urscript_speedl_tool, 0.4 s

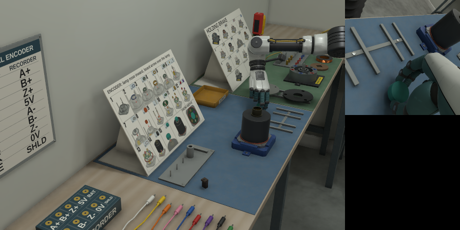R 355 768 1562, 0 100 0, 3 0 -100, 30, tips 15 24 124, 24 69 126, 6 69 125, -10 40 59, -21 39 54. Base. Camera 797, 0 46 89, 100 0 0

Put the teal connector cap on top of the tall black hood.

speedl(in_tool([-0.035, 0.122, -0.110, 0.01, 0.00, 0.17]), a=5)
rq_move(213)
set_thumb([0.000, 0.002, 0.000])
set_index([0.000, 0.000, 0.000])
set_middle([0.000, 0.000, 0.000])
set_ring([0.000, 0.003, -0.006])
set_little([-0.001, 0.003, -0.003])
set_base([0.000, 0.000, 0.000])
